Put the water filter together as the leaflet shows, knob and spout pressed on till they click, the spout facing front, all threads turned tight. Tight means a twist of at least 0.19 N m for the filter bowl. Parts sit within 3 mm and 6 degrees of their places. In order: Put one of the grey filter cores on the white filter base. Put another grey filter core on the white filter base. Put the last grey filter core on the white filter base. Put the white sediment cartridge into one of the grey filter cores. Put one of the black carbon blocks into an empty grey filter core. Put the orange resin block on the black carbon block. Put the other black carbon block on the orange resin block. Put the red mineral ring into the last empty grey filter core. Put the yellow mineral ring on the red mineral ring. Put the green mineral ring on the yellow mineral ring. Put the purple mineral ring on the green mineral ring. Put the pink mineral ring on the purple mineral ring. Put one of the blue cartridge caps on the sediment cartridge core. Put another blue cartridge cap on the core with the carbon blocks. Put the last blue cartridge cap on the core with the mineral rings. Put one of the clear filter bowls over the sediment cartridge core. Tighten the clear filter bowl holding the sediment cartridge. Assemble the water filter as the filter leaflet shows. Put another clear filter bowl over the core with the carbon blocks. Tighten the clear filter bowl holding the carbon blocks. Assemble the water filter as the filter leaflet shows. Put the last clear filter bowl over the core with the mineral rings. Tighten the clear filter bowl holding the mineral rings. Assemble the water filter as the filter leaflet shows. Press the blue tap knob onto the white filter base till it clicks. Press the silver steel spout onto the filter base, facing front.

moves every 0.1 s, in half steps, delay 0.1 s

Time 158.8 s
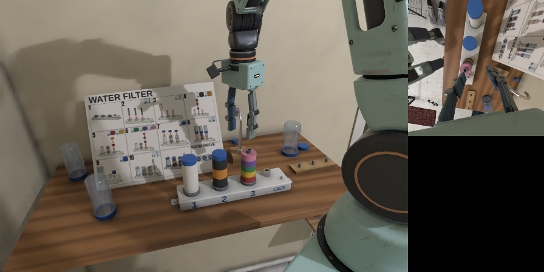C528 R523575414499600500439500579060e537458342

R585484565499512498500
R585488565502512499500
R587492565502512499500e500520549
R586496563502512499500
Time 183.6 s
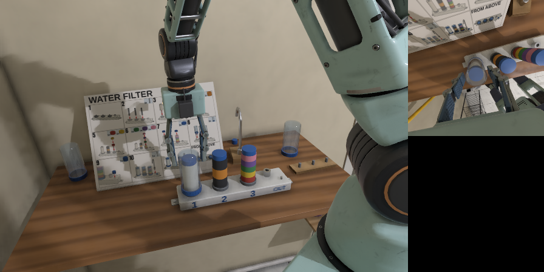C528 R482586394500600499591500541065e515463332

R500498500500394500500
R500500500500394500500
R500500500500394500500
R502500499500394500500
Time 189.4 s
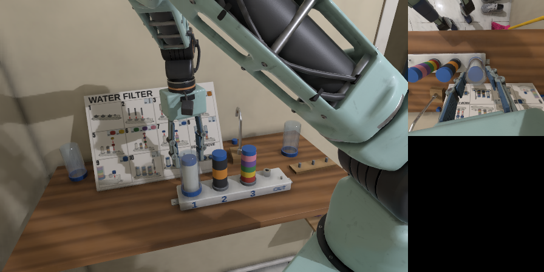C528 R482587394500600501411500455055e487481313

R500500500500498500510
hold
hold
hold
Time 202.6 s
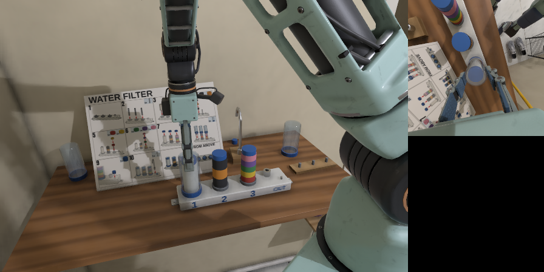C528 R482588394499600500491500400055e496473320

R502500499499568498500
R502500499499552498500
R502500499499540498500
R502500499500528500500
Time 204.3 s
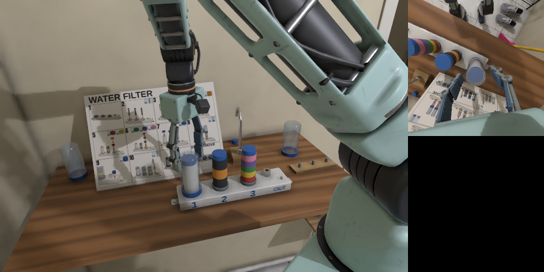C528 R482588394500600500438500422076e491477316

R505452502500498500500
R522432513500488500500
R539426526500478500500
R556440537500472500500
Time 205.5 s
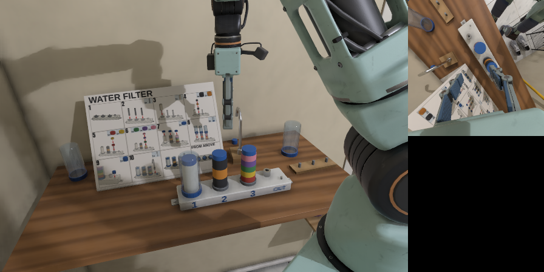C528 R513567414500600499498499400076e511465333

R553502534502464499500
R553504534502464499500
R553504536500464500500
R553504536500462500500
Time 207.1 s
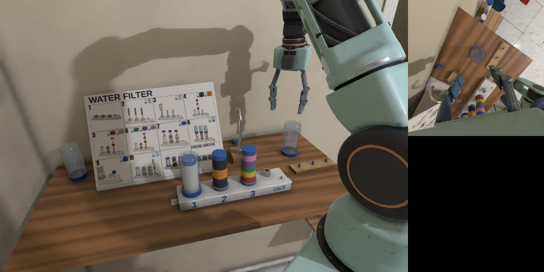C528 R564577448500600499588499453076e533476373

R531524521
R512514509
R503504503
hold
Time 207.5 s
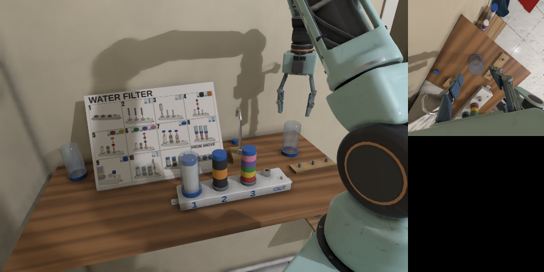C528 R568580451499600499590500456076e535479376

hold
hold
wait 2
R502522499
R504544501501500497500
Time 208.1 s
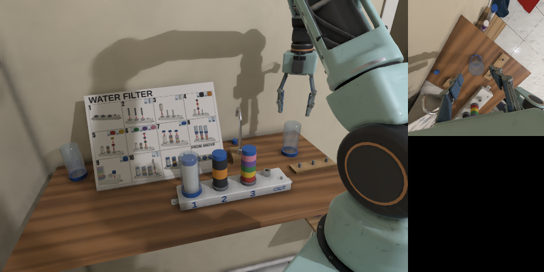C528 R568582451499600500590500456076e535479377

R503558501
R500558500
R500546500
R500530500
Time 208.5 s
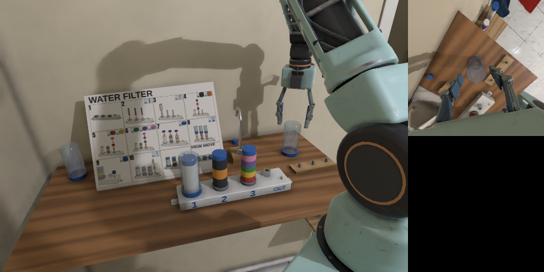C528 R569594451501600500590499456076e535483381

R500514500
hold
hold
hold
R499500498500500500472
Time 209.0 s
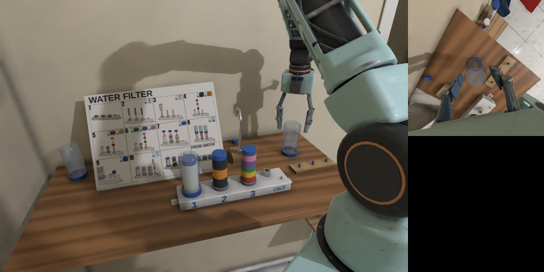C528 R569595451501600500590500456076e535484381

hold
hold
hold
hold
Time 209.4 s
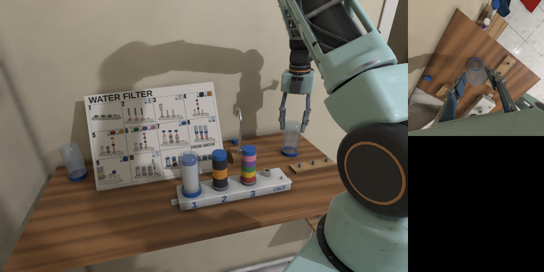C528 R569595451501600500590500456055e535484381

hold
hold
R500500500500500500490
hold
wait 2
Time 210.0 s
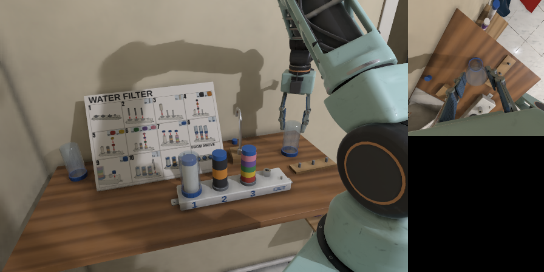C528 R569595451501600500590499456055e535484381

hold
R495478498
R488456491
R468438475500492500500e483464457
R450430461500480500500e478452440
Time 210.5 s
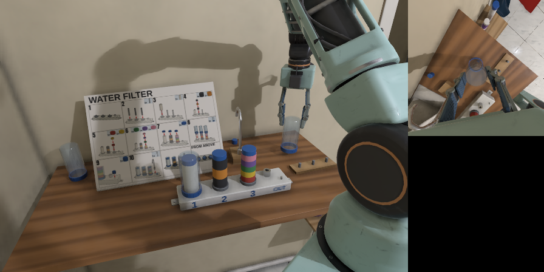C528 R565587448500600500591500458055e533479376

R440428451500472500500
R439434449498466501500
R443442452498464501500
R443446454497464499500
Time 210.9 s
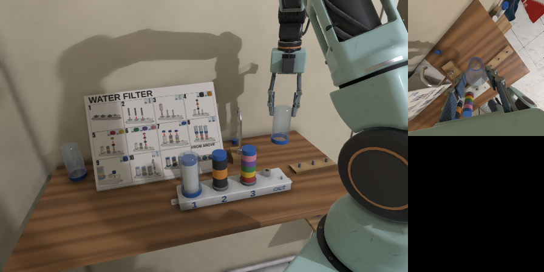C528 R554574439500600501598500478055e531470363

R443452454497464499500
R444454456498462501500
R444456456498462501500
R446460456498464501500
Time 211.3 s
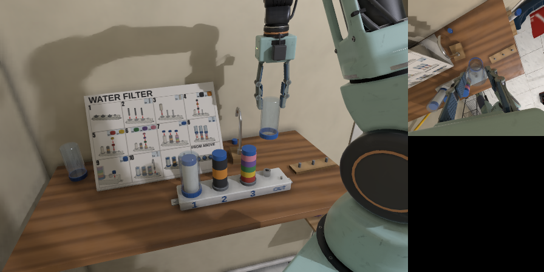C528 R540563428501600501600499510055e534460346

R443464454498464501500
R441464453498464501500
R440468451498464501500
R437472448498464501500
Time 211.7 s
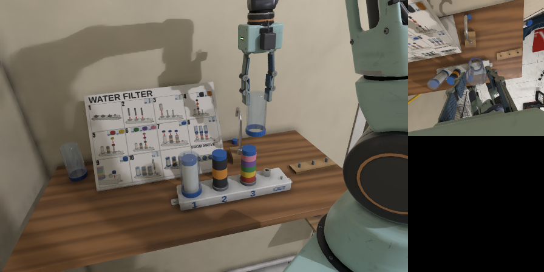C528 R527555418500600501593499536055e539456335

R431478444500464500500
R425486440500464500500
R423500440498466501500
R429514443498472501500
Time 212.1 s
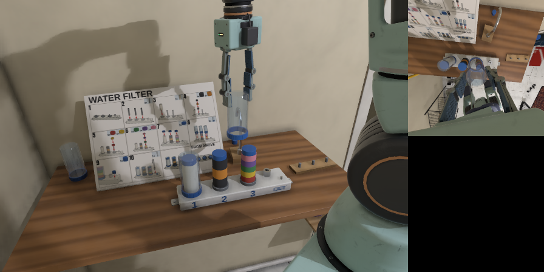C528 R512552405501600501580499560055e543453328

R447518457498484501500
R467516472
R483508489499498503500
hold
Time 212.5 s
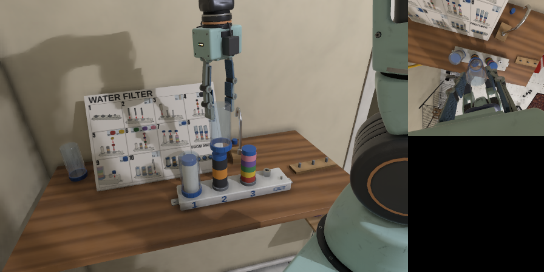C528 R503555398501600500575499566055e542453326

hold
R502500499
hold
hold
hold
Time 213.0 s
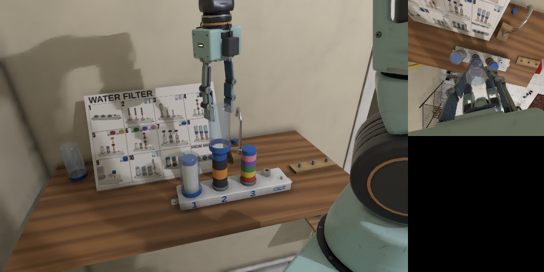C528 R503555398500600500575500566055e543453326

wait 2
R498518501
R497538503
R497562503
R498580501
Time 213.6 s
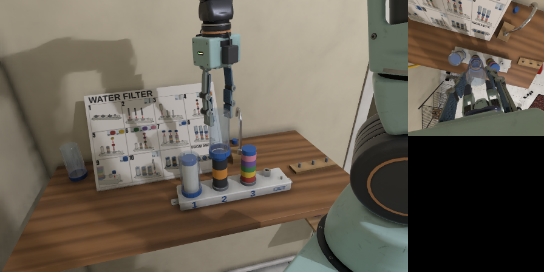C528 R503563399500600500575500566055e539454329

R499586498
R500580500e457514524
R502562499
R500540500
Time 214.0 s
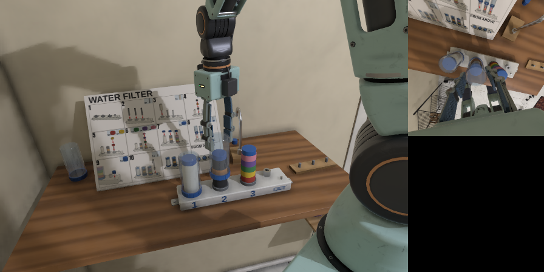C528 R503580398500600500575500566055e530457334

R500516500
hold
hold
R502500499
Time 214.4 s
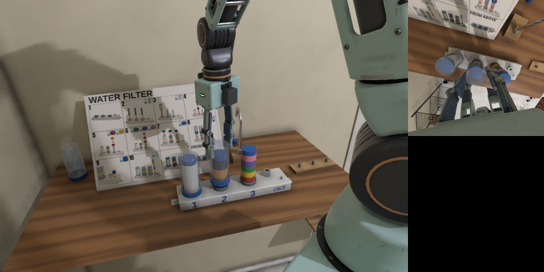C528 R503583398500600500575500566055e529458335

hold
R500500500
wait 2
R500500500
R500504500
R500510500
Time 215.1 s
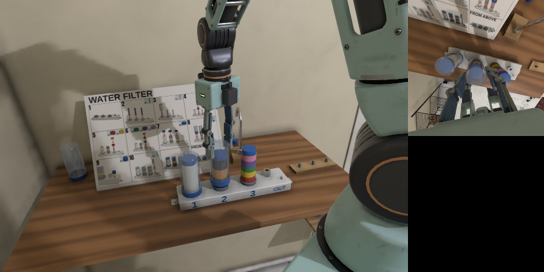C528 R503583398500600500575500566055e529458335

R500514500
R500514500
R500510500500508500500
R500504500500544500500
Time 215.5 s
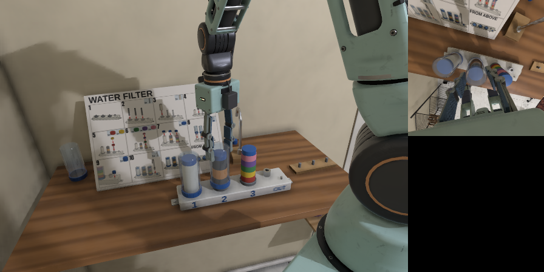C528 R503585398500600500575500566055e528458336

R501502502500582500500
R501502502500600500500
R501502502500604500500
R501502502500602500500
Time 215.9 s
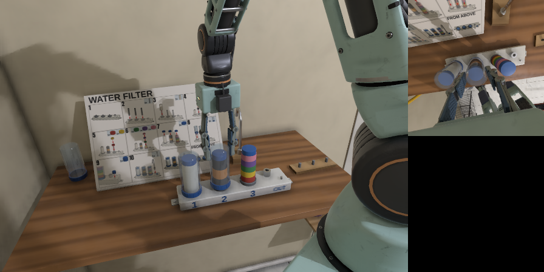C528 R503586398500600500599500512055e524459335

R501502502500602500500e474508486
R501502502500604500500
R500502500500604500500
R500502500500604500500
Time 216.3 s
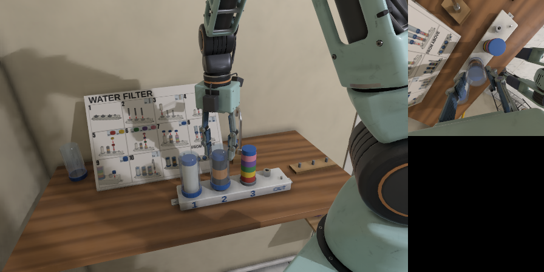C528 R503586398500600500585500448055e520460333

R500502500500604500500
R500502500500602500500
R500502500500602500500e462514482
R500502500500604500500
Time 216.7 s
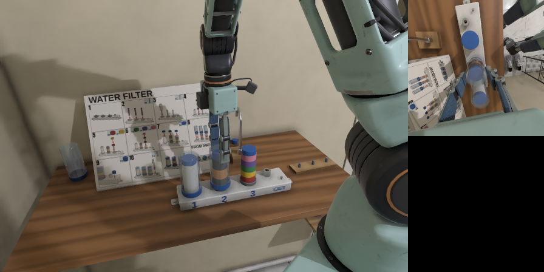C528 R503586398500600500524500403055e515462330

R500502500500602500500
R500502500500602500500
R498502501499594498500
R498502501499558498500
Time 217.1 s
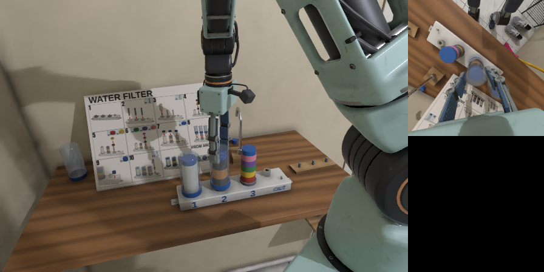C528 R503586398499600500449500414055e507466326

R498502501500520500500
hold
hold
R501502502500500500510
